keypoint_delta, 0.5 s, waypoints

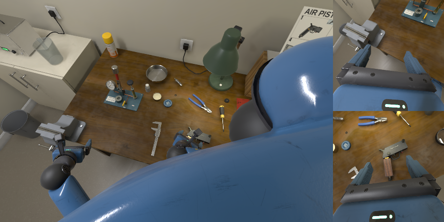R 115 718 215, 35 79 51, 82 0 -57, 94. L -395 666 181, -26 71 65, 96 26 11, 94. Base. Head -29 63. Camera 872, 0 89 46, 100 0 0

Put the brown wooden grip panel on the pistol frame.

done
